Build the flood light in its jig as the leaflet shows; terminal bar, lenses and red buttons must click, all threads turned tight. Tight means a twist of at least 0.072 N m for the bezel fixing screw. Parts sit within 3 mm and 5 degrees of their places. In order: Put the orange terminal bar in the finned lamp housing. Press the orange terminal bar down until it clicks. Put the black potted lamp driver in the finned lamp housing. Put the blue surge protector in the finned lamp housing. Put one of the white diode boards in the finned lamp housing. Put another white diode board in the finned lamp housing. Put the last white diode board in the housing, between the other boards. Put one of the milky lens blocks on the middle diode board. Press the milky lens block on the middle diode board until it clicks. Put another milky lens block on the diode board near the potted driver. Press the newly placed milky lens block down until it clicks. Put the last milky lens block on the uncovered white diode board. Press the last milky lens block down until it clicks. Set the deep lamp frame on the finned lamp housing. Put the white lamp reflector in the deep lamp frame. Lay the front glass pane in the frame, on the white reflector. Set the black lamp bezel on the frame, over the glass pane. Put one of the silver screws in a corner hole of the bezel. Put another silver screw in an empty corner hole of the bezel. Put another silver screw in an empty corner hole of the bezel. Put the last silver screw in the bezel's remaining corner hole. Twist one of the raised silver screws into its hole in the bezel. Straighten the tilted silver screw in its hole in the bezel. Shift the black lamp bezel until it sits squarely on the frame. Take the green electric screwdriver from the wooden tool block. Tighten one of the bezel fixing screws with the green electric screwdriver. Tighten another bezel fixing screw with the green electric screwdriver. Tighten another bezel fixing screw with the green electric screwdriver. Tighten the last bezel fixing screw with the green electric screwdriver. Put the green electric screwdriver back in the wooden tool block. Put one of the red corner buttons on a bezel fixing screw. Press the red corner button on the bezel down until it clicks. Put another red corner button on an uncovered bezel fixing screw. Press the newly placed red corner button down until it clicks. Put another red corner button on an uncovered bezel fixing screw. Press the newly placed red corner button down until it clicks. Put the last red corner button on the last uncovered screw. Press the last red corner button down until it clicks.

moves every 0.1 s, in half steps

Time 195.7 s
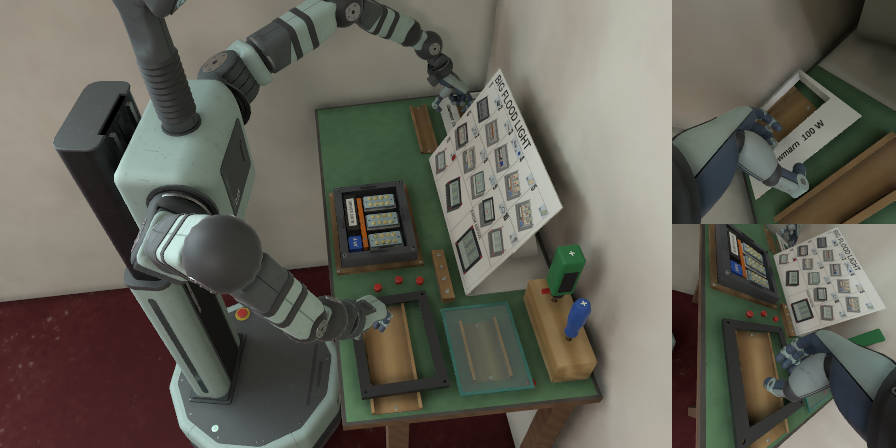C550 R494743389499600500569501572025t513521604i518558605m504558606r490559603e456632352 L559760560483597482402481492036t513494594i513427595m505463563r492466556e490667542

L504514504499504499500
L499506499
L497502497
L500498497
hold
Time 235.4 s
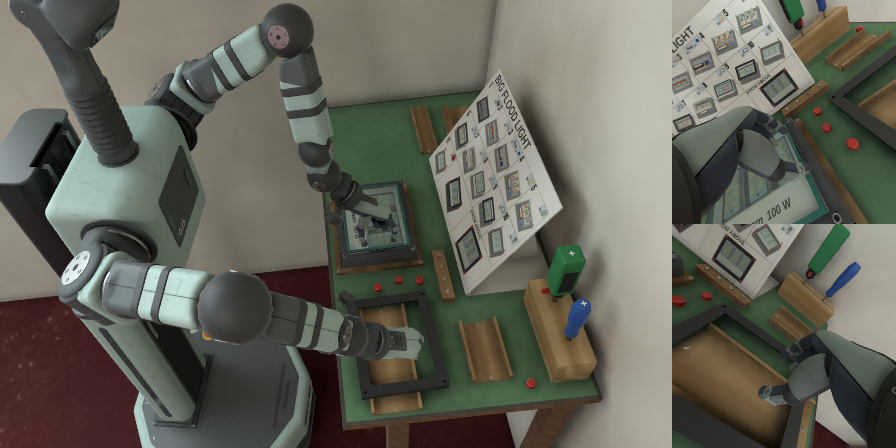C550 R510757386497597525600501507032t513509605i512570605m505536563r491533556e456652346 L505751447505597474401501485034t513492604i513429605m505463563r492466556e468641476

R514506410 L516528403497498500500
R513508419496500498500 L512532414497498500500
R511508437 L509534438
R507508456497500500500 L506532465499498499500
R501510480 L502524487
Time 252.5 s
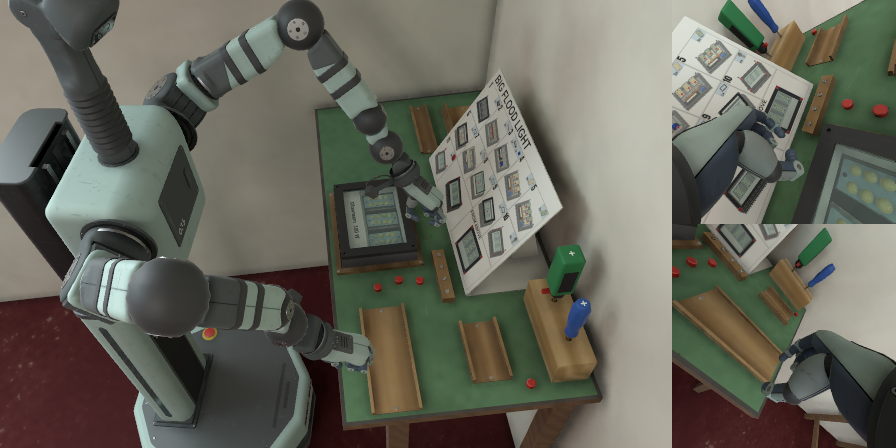C550 R488744372499600500600501503023t512514604i513564605m505537562r491534555e441636341 L532751456499600496411501546013t514478590i514443591m505463562r492466555e472649494

L541526434506528495500t500500501r500500501
L524536457503518497500
L511536482501508499500t501496500
L502528496t501493497i501507497m500500499r500500499
L500516500t502483492i503516491m500500497r500500497
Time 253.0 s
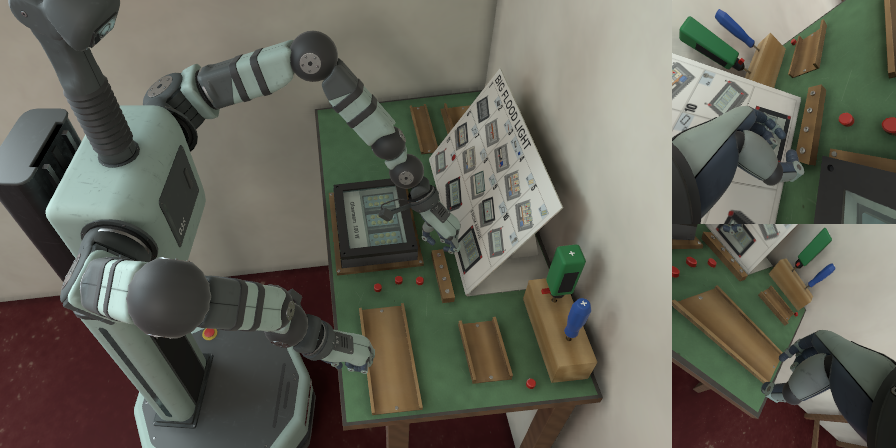C550 R488744372499600500600501503023t512514604i513564605m505537562r491534555e441636341 L538759446500600500419500558010t514477590i515446591m505463563r492466556e476659485

L499506501t500499500i500499501m500501500r500500499
L499502501m500500501r500500501
hold
hold
hold
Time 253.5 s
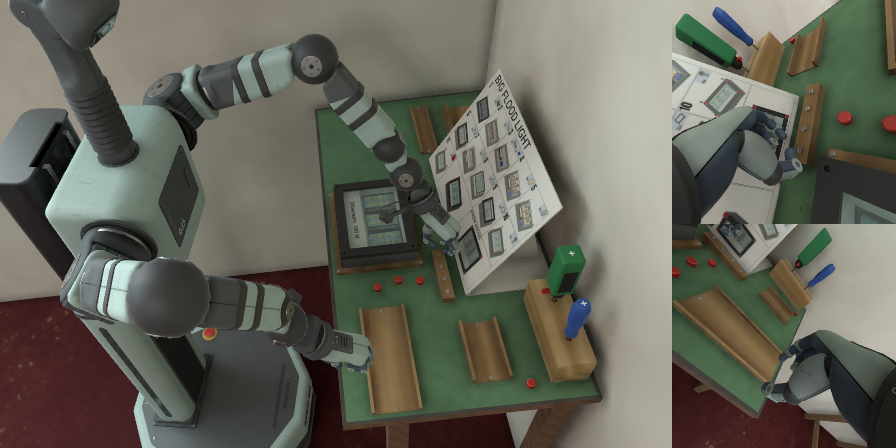C550 R488744372499600500600501503023t512514604i513564605m505537562r491534555e441636341 L538760446500600500418501558009t514476590i515445592m505463563r492466556e477660485

hold
hold
hold
L498500504
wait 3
L498508504499500499500
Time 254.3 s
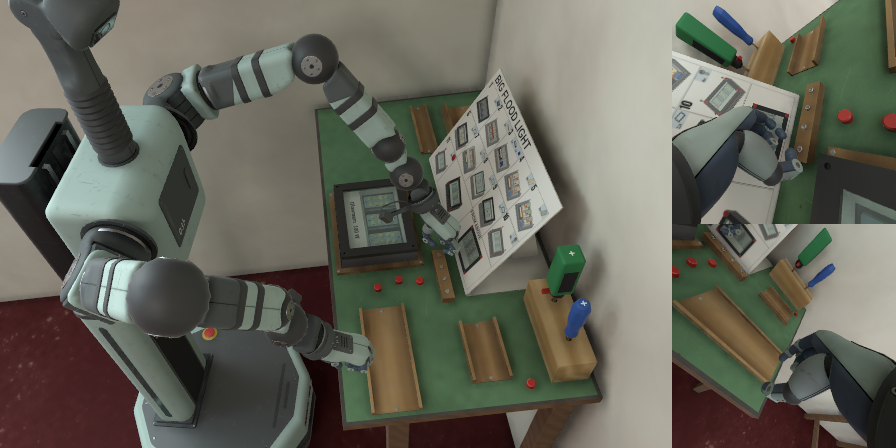C550 R488744372499600500600501503023t512514604i513564605m505537562r491534555e441636341 L538760446501600500419501558009t514476590i515445592m505463563r492466556e477660485

L497518505
L497524505
L499522501
L500518500
L499512501
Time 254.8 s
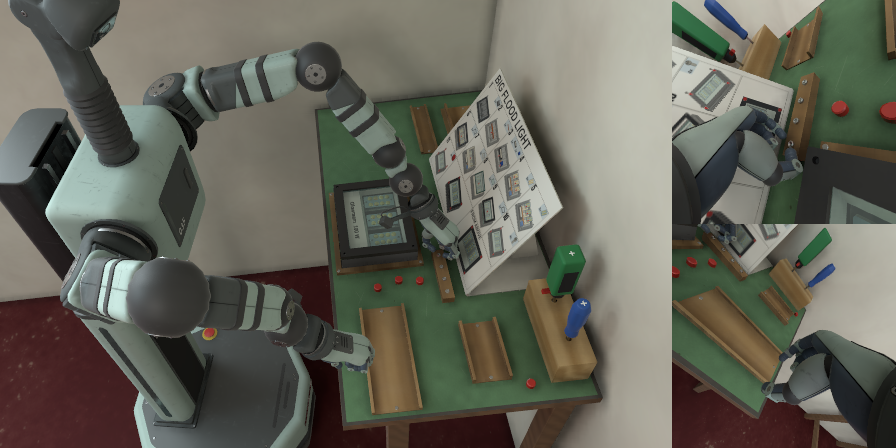C550 R488744372499600500600501503023t512514604i513564605m505537562r491534555e441636341 L538766447501600499418501558009t514476590i515445592m505463563r492466556e478665485

L497508500
L497504500
L497502500
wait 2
Lt500497500i500503500
Lt500495500i500504500
Li500504500
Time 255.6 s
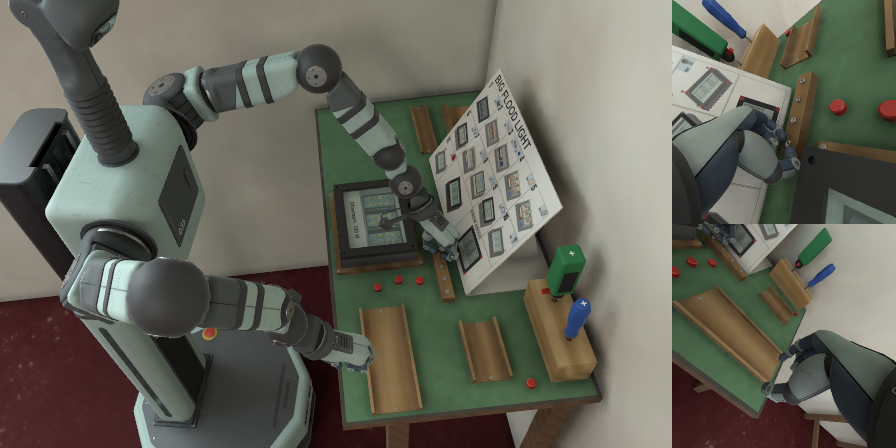C550 R488744372499600500600501503023t512514604i513564605m505537562r491534555e441636341 L538767447501600499418502558005t514473590i515448591m505463563r492466556e478666485

Li500504500
Li500504501
Li500504501
Lt500498500i500499500
L497502503t500497500
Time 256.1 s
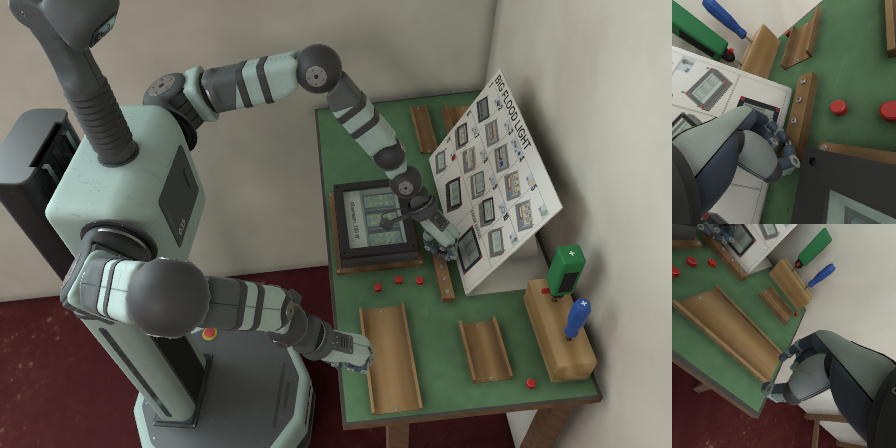C550 R488744372499600500600501503023t512514604i513564605m505537562r491534555e441636341 L538767447501600499418502558001t514470590i515451591m505463563r492466556e478666485

Lt500496500
Lt500500499i500503500
Lt501499499i501506499m500500497r500500498
hold
Lr500500497
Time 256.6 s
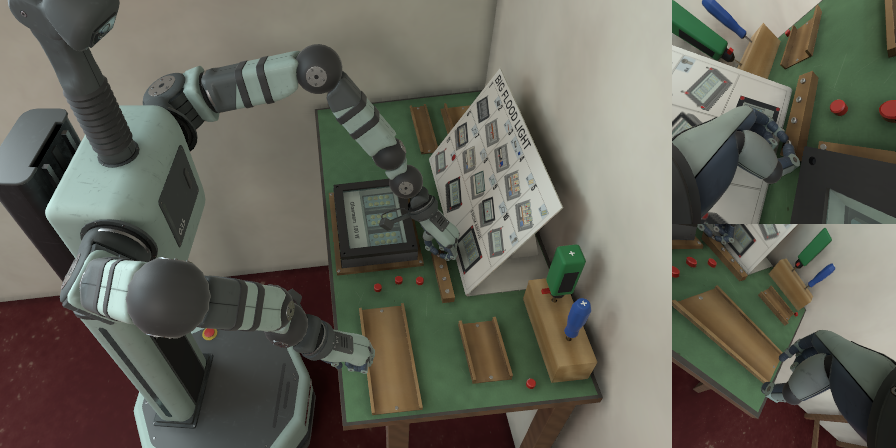C550 R488744372499600500600501503023t512514604i513564605m505537562r491534555e441636341 L538767447501600499418501558000t515470590i516453591m505463560r492466554e478666485

Lt500497499m500500497
Lr500500498
Lm500500497r500500498
hold
L499500501m500500497r500500498
L497496500
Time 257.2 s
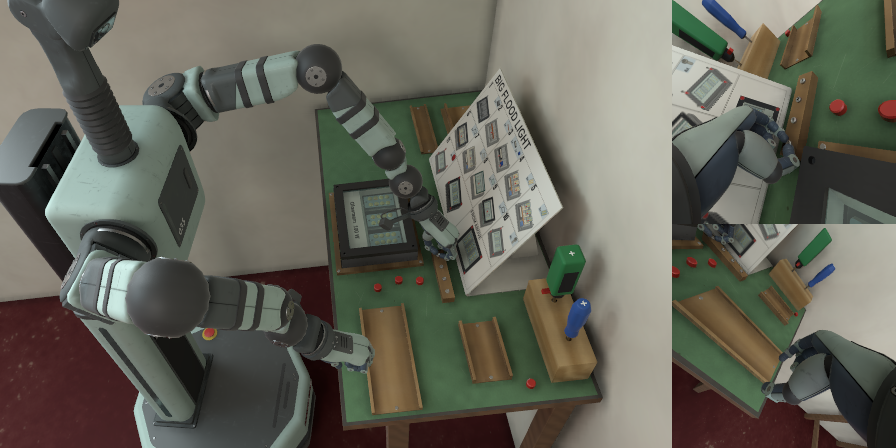C550 R487744372499600500600501503023t512514604i513564605m505537562r491534555e441636341 L538767447501600499419501558000t514470590i516453591m505463556r492466551e478666485

L497490500
L499486499t501496499r500499498
L500482500
L499480501
L499480501
